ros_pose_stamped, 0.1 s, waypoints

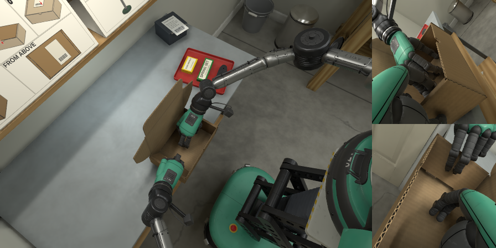R 485 19 16, -4 0 -100, 5 100 0, 52, tips 15 14 124, 24 82 125, 6 80 124, -10 40 64, -22 39 59. L 472 173 46, 32 -21 -92, -3 97 -24, 28, tips 16 -29 123, 23 -71 125, 6 -73 124, -10 -41 62, -21 -39 57. Base. Camera 355 321 814, 20 -38 -90, -83 -55 5
right_pose: {position: {x: 0.4854, y: 0.0193, z: 0.0165}, orientation: {x: -0.024, y: -0.999, z: 0.001, w: 0.021}}
right_gripper: {position: 0.0517}
right_thumb: {thumb_x: 0.0153, thumb_y: 0.0143, thumb_z: 0.1238}
right_index: {index_x: 0.0238, index_y: 0.0822, index_z: 0.1249}
right_middle: {middle_x: 0.0060, middle_y: 0.0797, middle_z: 0.1238}
right_ring: {ring_x: -0.0102, ring_y: 0.0403, ring_z: 0.0645}
right_little: {little_x: -0.0217, little_y: 0.0392, little_z: 0.0586}
left_pose: {position: {x: 0.4724, y: 0.1725, z: 0.0462}, orientation: {x: -0.035, y: 0.980, z: -0.115, w: 0.159}}
left_gripper: {position: 0.0276}
left_thumb: {thumb_x: 0.0161, thumb_y: -0.0290, thumb_z: 0.1234}
left_index: {index_x: 0.0235, index_y: -0.0706, index_z: 0.1251}
left_middle: {middle_x: 0.0061, middle_y: -0.0726, middle_z: 0.1244}
left_ring: {ring_x: -0.0102, ring_y: -0.0406, ring_z: 0.0624}
left_little: {little_x: -0.0215, little_y: -0.0395, little_z: 0.0567}
base: {forward: 0.0000, left: 0.0000, turn_left: 0.000}

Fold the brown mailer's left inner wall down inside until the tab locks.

right_pose: {position: {x: 0.4837, y: 0.0152, z: 0.0024}, orientation: {x: -0.021, y: -0.999, z: 0.004, w: 0.025}}
right_gripper: {position: 0.0586}
right_thumb: {thumb_x: 0.0152, thumb_y: 0.0112, thumb_z: 0.1247}
right_index: {index_x: 0.0238, index_y: 0.0830, index_z: 0.1249}
right_middle: {middle_x: 0.0060, middle_y: 0.0836, middle_z: 0.1257}
right_little: {little_x: -0.0207, little_y: 0.0393, little_z: 0.0569}
left_pose: {position: {x: 0.4755, y: 0.1737, z: 0.0452}, orientation: {x: -0.036, y: 0.980, z: -0.117, w: 0.158}}
left_gripper: {position: 0.0115}
left_thumb: {thumb_x: 0.0160, thumb_y: -0.0353, thumb_z: 0.1215}
left_index: {index_x: 0.0235, index_y: -0.0656, index_z: 0.1241}
left_middle: {middle_x: 0.0061, middle_y: -0.0701, middle_z: 0.1235}
left_ring: {ring_x: -0.0103, ring_y: -0.0408, ring_z: 0.0620}
left_little: {little_x: -0.0206, little_y: -0.0395, little_z: 0.0561}
base: {forward: 0.0000, left: 0.0003, turn_left: 0.000}
